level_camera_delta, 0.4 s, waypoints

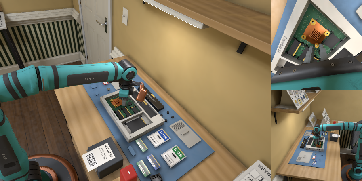R -7 693 660, 0 100 0, 12 0 99, 19. Base. Camera 743, 6 67 74, 100 -8 0

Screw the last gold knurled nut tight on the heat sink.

R495500505500409500500 B500500500
